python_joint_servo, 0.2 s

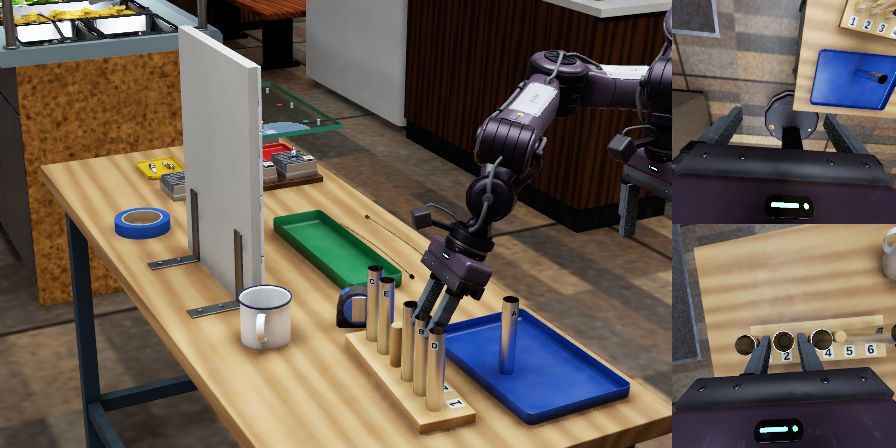R joints 97 18 -101 63 -68 -11 140, 701 -116 931, 45 -4 -89, -10 -100 0, 35. L joints 138 20 -119 88 -84 45 148, 500 116 1113, 0 0 -100, 0 -100 0, 110. Torso joints 675. Camera 1471 1113 1682, -42 -83 -38, -89 45 1
right.servo_j([1.700, 0.311, -1.759, 1.101, -1.195, -0.192, 2.450])
right.gripper.move(0.035)
left.servo_j([2.416, 0.343, -2.083, 1.528, -1.464, 0.785, 2.587])
left.gripper.move(0.110)
torso.move(0.675)

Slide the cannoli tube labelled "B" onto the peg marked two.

right.servo_j([1.742, 0.343, -1.723, 1.178, -1.259, -0.196, 2.490])
left.servo_j([2.417, 0.345, -2.081, 1.530, -1.464, 0.784, 2.589])
